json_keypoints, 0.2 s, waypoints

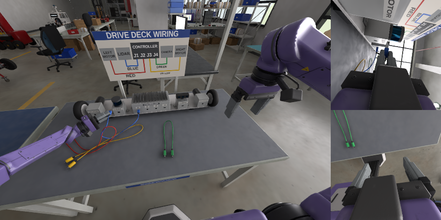R 365 -325 1108, 0 0 -100, 0 -100 0, 94. L 653 258 901, 59 -81 0, 0 0 100, 11. Base. Camera 132 -13 1378, 72 -12 -68, -16 -99 0
{"right": {"points": [365.0, -325.5, 1228.4, 365.0, -268.4, 1108.4, 365.1, -382.4, 1108.3]}, "left": {"points": [582.5, 355.3, 900.8, 652.7, 257.9, 915.9, 652.8, 258.0, 885.3]}, "base": [0.0, 0.0, 0.000]}

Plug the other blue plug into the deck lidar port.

{"right": {"points": [364.9, -325.7, 1228.3, 365.0, -268.6, 1108.4, 365.1, -382.6, 1108.3]}, "left": {"points": [582.2, 348.9, 895.2, 652.3, 251.5, 905.0, 652.4, 251.5, 885.0]}}
